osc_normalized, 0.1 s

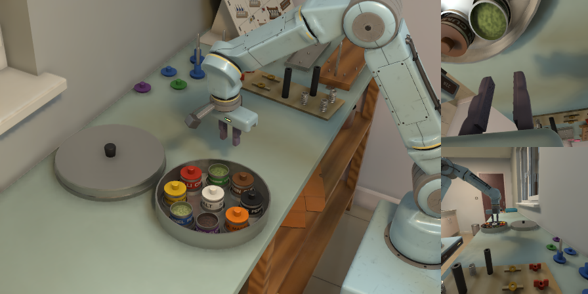R 540 55 109, -3 -9 -100, 98 -22 -1, 26. Camera 77 1107 920, 33 -73 -59, -89 -44 5

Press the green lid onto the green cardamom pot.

[0.076, -0.081, -0.001, 0.042, -0.021, -0.096, 0.29]
